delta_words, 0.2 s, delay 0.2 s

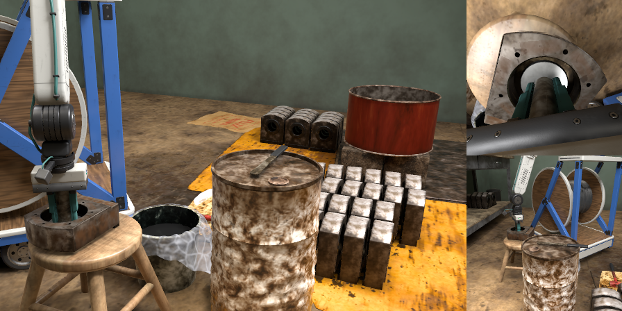R -377 475 955, 0 100 0, -98 0 -21, 30. Camera 807, 0 32 95, 100 -2 0

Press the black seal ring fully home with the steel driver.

R left 1 down 21 away 6 close 10
